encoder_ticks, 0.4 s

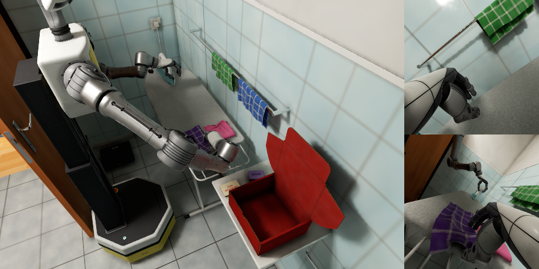R joints 45 62 -94 78 -6 48 46, 516 -252 43, 0 42 -91, 1 91 42, 54, tips 12 13 134, 25 83 135, 7 85 135, -11 82 132. L joints -3 39 -29 129 -10 -61 51, 532 278 159, 37 1 -93, -93 0 -37, 27, tips 15 -29 134, 25 -72 135, 7 -72 135, -11 -73 131. Torso joints 896. Base. Camera 184 -1079 999, 24 67 -70, 92 -39 -6
2557,2755,980,2936,1982,2597,2571,54,12,13,134,25,83,135,7,85,135,-11,82,132,2018,2494,1721,3521,1935,1349,2623,27,15,-29,134,25,-72,135,7,-72,135,-11,-73,131,896,0,0,2048

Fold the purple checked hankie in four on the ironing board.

2571,2764,966,2947,1994,2597,2568,38,14,27,133,25,79,134,7,80,134,-11,77,132,2018,2493,1721,3519,1934,1351,2623,27,15,-29,134,25,-72,135,7,-72,135,-12,-73,131,897,0,0,2048
